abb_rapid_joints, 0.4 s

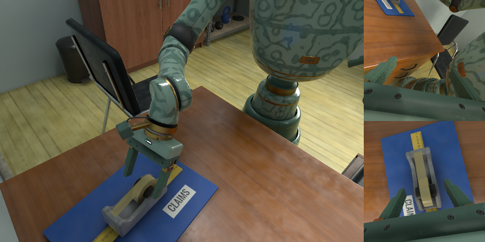R joints 35 35 -16 76 47 -90 66, 580 -462 88, 40 -26 -88, -56 -83 0, 80. L joints 12 46 -27 131 114 -76 172, 295 82 211, -9 -87 -48, -93 -9 35, 110. Torso joints 350. Camera 888 -363 556, -74 -4 -67, -8 100 3
T_ROB_R: MoveAbsJ [34.7,34.9,-16.1,76.3,47.2,-90.0,66.5], vmax, fine, tool0;
T_ROB_R: g_MoveTo 79.8;
T_ROB_L: MoveAbsJ [12.3,46.4,-26.7,131.4,113.9,-76.4,172.4], vmax, fine, tool0;
T_ROB_L: g_MoveTo 110.0;
Set_torso [350.2];

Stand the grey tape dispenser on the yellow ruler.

T_ROB_R: MoveAbsJ [31.8,37.7,-10.8,96.2,59.9,-113.8,80.2], vmax, fine, tool0;
T_ROB_L: MoveAbsJ [12.3,46.4,-26.7,131.4,113.9,-76.4,172.5], vmax, fine, tool0;
